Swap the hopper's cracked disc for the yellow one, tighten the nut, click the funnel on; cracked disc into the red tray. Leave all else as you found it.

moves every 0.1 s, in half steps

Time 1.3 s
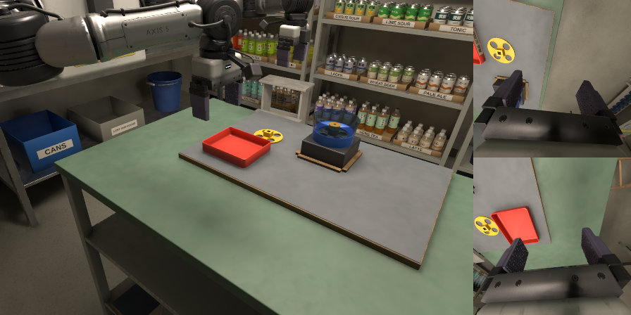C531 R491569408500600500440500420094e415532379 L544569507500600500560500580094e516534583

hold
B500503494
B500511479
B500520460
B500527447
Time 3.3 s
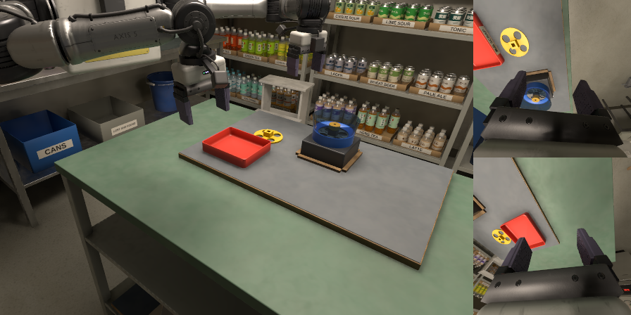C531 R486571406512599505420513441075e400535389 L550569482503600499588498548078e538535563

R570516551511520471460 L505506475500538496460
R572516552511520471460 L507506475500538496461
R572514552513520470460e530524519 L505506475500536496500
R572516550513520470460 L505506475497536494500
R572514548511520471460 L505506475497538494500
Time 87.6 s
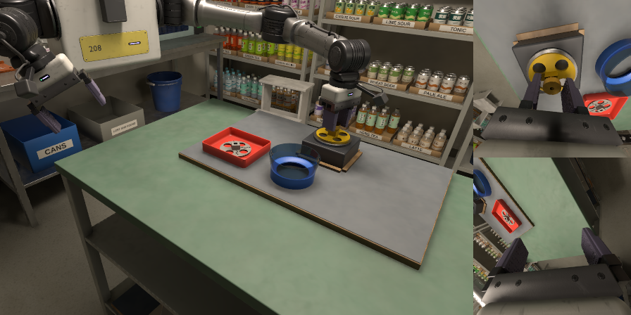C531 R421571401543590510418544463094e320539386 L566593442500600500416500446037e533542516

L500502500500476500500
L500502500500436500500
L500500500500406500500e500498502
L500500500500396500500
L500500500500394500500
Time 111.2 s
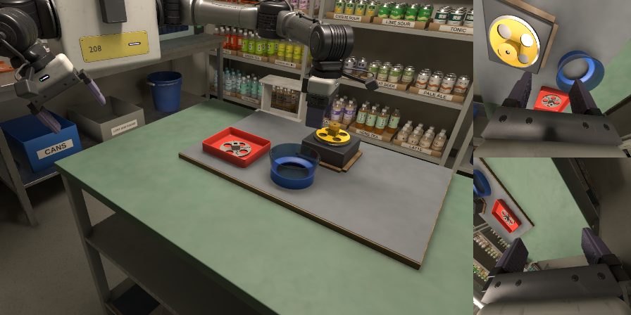C531 R421571401543590510418544463094e320539386 L550583427500600500453500412066e529537506

L428504433
L437516442500498500500
L453536455e472514461
L471548473e481518476
L487546487e489522487
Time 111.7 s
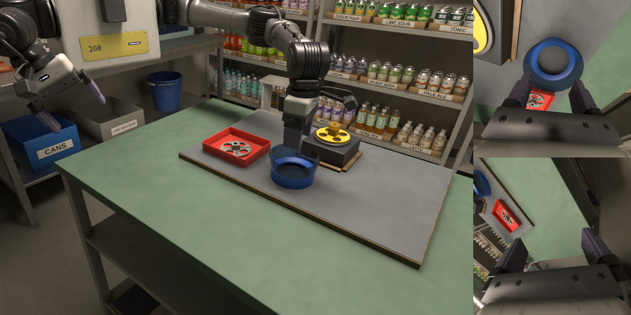C531 R421571400543590510418544463094e320539386 L536591414500600500454500411066e521540494

L496536496e495516494
L500518500e500506498
L502508500
hold
hold
hold
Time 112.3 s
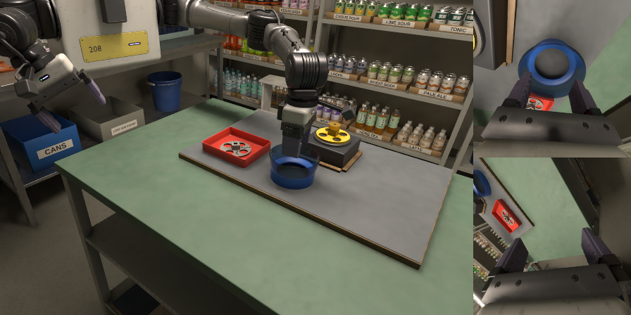C531 R421571401543590510418544463094e320539386 L536594413500600500454500411066e520543494

L502518502500498500500
L504538502
L502552502
L500550500
L500542500
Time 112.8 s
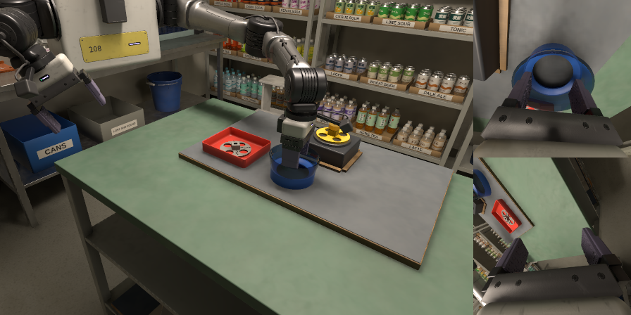C531 R421571401543590510418544463094e320539386 L536604414500600500455500411066e519548493

L500528500500500500514
L500514500
hold
hold
hold
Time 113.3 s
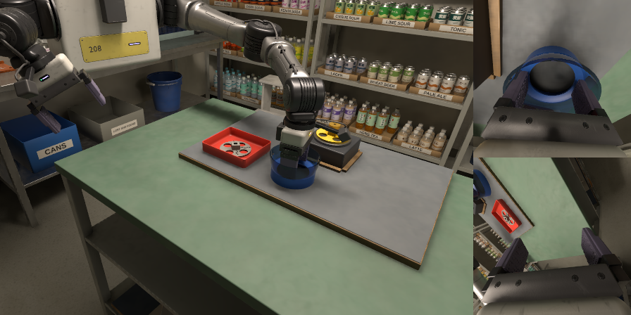C531 R421571401543590510418544463094e320539386 L536607414500600500455500411077e519550493

hold
hold
hold
L500476500500498500500
L500450500500494500500
L502420498500486500500
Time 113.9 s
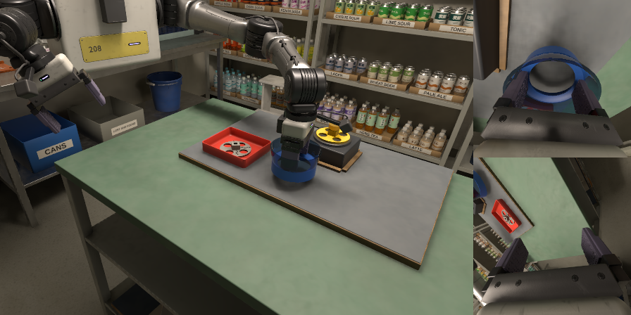C531 R421571401543590510418544463094e320539386 L536601414500600500458500409077e520548493

L502406500500480502500e509448509
L509402507500478502500
L520410520500478500500
L543438540500476500500
L563466559500476500500
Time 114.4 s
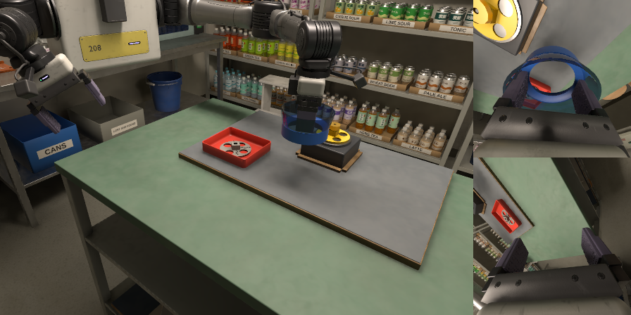C531 R421571400543590510418544463094e320539386 L543579419500600500478500403077e524536498

L574490572500476500500
L579498574500476500500e535496561
L579502574500474500500e528496557
L576502570500476500500e524498552
L558512556500486500500e517504542
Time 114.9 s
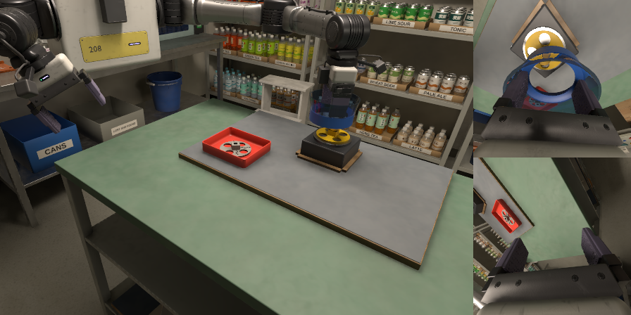C531 R421571401543590510418544463094e320539386 L561579437500600499498499400077e532535513

L538522538500494500500
L518522518
L507514505
hold
L500502498
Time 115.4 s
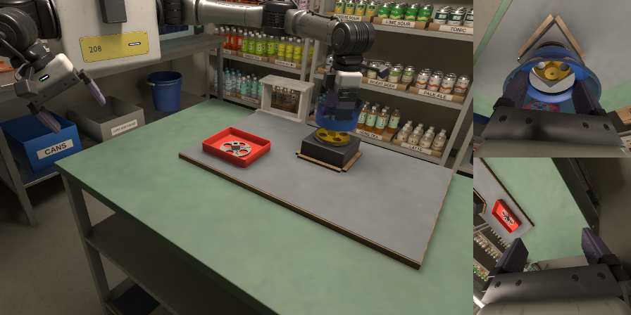C531 R421571401543590510418544463094e320539386 L566583442500600499500499400077e533537517

hold
hold
L498518500
L498536500
L498544502
L500538500
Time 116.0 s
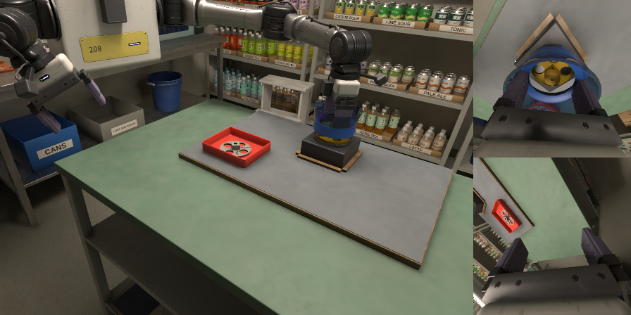C531 R421571401543590510418544463094e320539386 L566589442500600500500500400077e533541517

L502530500
L500522500
L500520500
L500520500
L500522500
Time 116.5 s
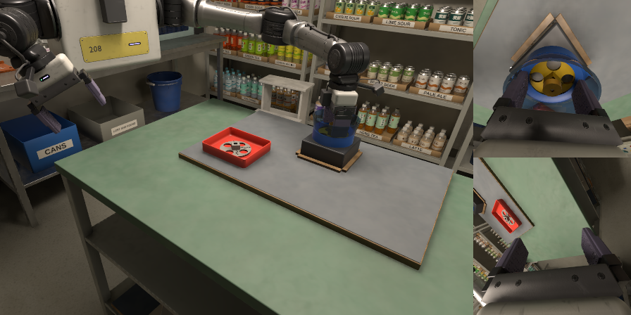C531 R421571401543590510418544463094e320539386 L566595442500600500500500400077e533543517

L498530500
L498538500
L498544502
L498546502
hold
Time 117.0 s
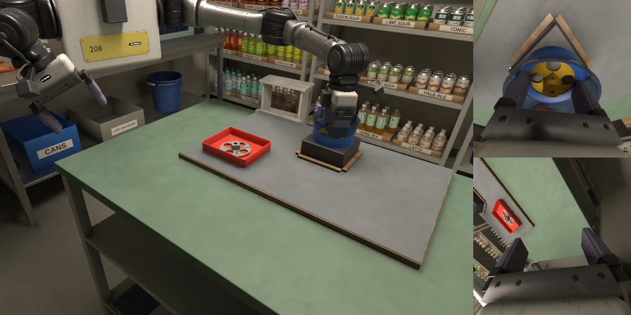C531 R421571401543590510418544463094e320539386 L566595442500600499500499400076e533544517

hold
L498536502
L498526502
L498518500
L498508500
L498500500
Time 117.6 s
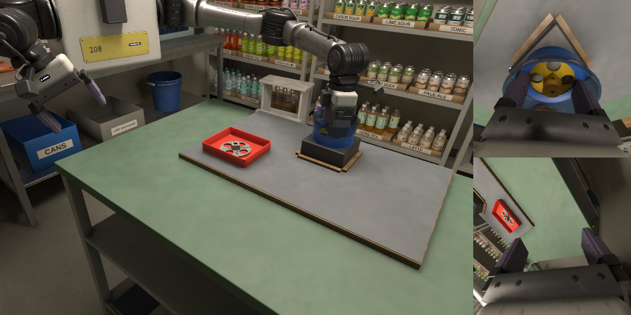C531 R421571401543590510418544463094e320540386 L566595442500600499500499400076e533544517

L498494500e502486498
L498492500e502486498
Le500494500
hold
hold
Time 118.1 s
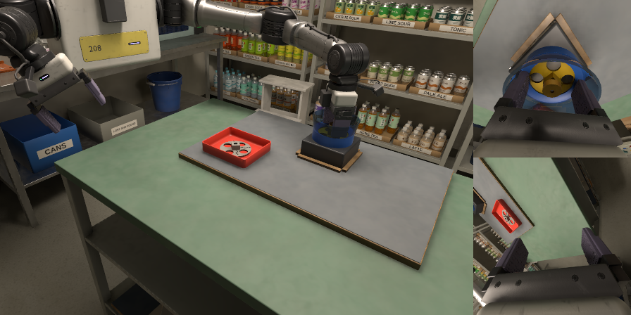C531 R421571401543590510418544463094e320539386 L566595442500600499500499400076e533543517

hold
hold
L500496500
L500498500500500502490
L500500500
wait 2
L498498500
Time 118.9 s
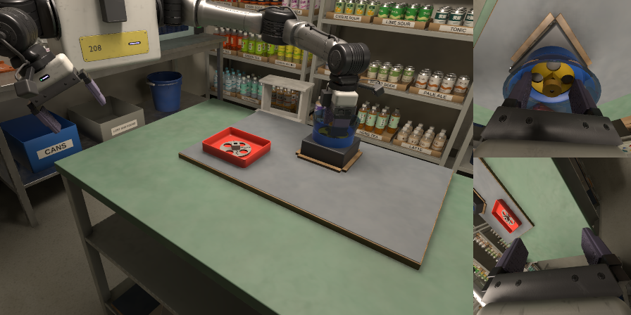C531 R421571401543590510418544463094e320539386 L566595442500600499500499400066e533543517

L498482500
L500460500
L502432500
L498418502502500500528
L487418511
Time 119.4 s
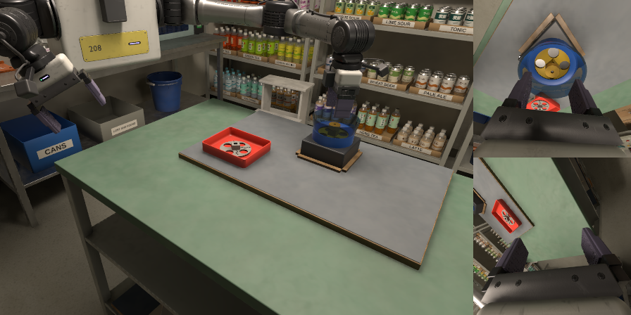C531 R421571401543590510418544463094e320539386 L565580442500600500501500400066e534537517

Re502500500 L475430525e512464539
L454450541e517474565
L440468555e519486580
L429482564e517496585
L427486564e513496579
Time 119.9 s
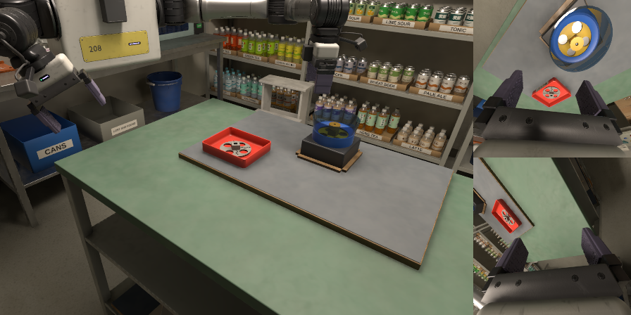C531 R421571401543590510418544463094e320539386 L551569455500600500501500400094e538532533

L428490562
L436490555
L450492544
L467496528
L483498514
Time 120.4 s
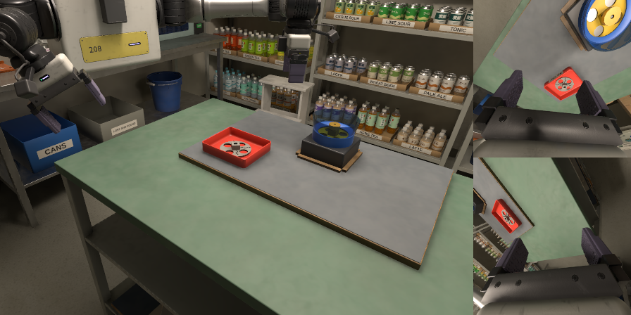C531 R421571401543590510418544463094e320540386 L539567466500600500501500400094e539531547

hold
hold
hold
hold
hold
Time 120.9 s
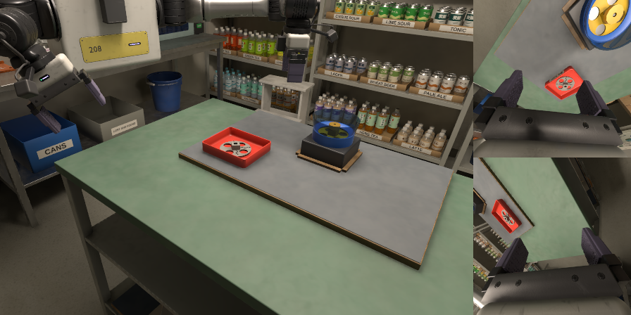C531 R421571401543590510418544463094e320540386 L538567467500600500501500400094e539532548

hold
hold
hold
hold
hold
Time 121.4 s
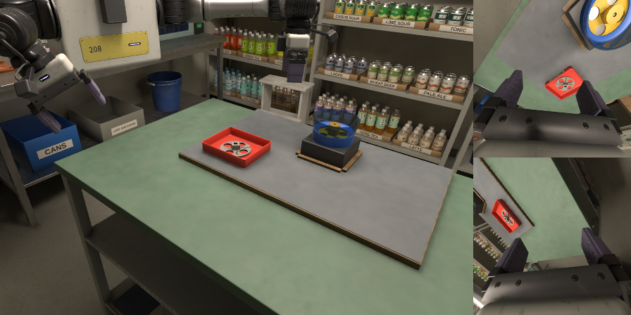C531 R421571401543590510418544463094e320540386 L538567467499600500501500400094e539532548

done
